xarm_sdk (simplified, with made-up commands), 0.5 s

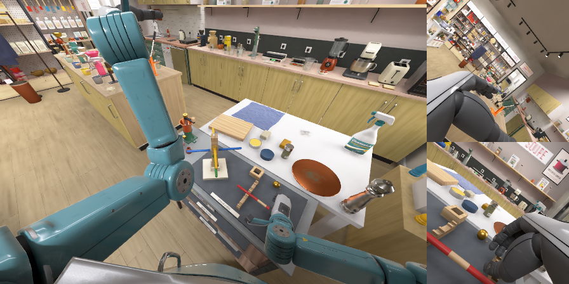R 369 -204 88, 37 -8 -93, 78 -51 36, 19, tips 15 30 125, 24 64 126, 7 64 125. L 568 268 656, 99 -15 5, -15 -99 0, 96, tips 15 12 123, 21 -106 124, 4 -106 125. Base. Camera 101 10 672, 72 9 -69, 13 -99 0
right.set_servo_cartesian([369.2, -204.1, 88.4, 158.9, -7.0, 59.7])
right.set_gripper_position(171)
right.move_thumb(15.2, 29.8, 124.5)
right.move_index(23.9, 64.4, 125.7)
right.move_middle(6.9, 63.8, 125.5)
left.set_servo_cartesian([568.4, 267.6, 655.8, -0.2, -87.1, 171.7])
left.set_gripper_position(850)
left.move_thumb(15.1, 12.0, 123.1)
left.move_index(21.2, -105.6, 124.3)
left.move_middle(4.1, -106.2, 125.3)
base.move(0.0, 0.0, 0.0)

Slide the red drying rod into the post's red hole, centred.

right.set_servo_cartesian([367.8, -205.6, 72.8, 158.8, -7.3, 58.4])
right.set_gripper_position(170)
right.move_thumb(15.2, 29.5, 124.5)
right.move_index(23.9, 64.5, 125.7)
right.move_middle(6.9, 63.9, 125.5)
left.set_servo_cartesian([568.7, 267.7, 655.7, -0.1, -87.1, 171.6])
base.move(-0.2, 0.0, 0.0)
